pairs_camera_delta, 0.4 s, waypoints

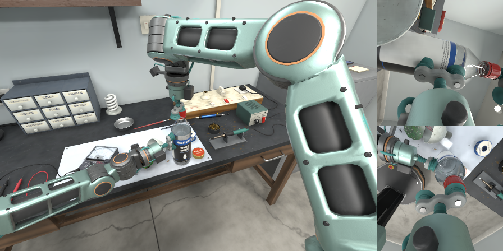R -35 -42 568, -1 80 60, 33 -56 76, 0. L -57 58 642, 79 -38 48, -2 -80 -60, 0. Camera 550, 0 -81 -59

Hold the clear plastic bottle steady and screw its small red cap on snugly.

R: position x=-8 y=+7 z=+9 rotation rx=-1.3 ry=+12.8 rz=+10.5 | L: position x=-1 y=-1 z=-2 rotation rx=-0.4 ry=-0.3 rz=+0.4
